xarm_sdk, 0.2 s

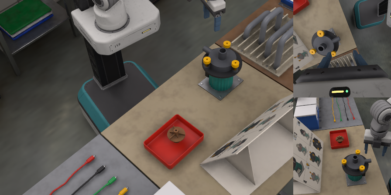R 553 193 254, 1 0 -100, -99 17 -1, 70. Camera 1514 -575 1368, -56 27 -78, 53 84 -9
arm.set_servo_cartesian([552.6, 193.1, 254.0, -179.7, 0.2, -99.5])
arm.set_gripper_position(542)

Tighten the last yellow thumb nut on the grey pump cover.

arm.set_servo_cartesian([509.9, 170.1, 269.8, -180.2, 0.1, -76.7])
